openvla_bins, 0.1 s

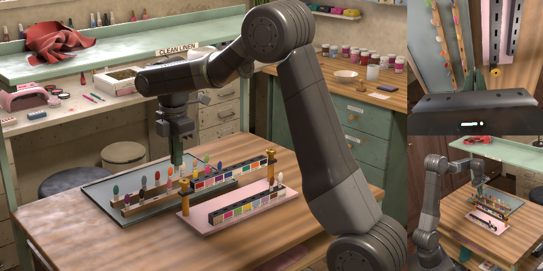R -68 61 1297, 3 92 40, 59 31 -75, 5. Base. Camera 706, -3 -92 -39

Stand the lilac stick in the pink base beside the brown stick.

146 126 125 128 128 128 1 128 128 128
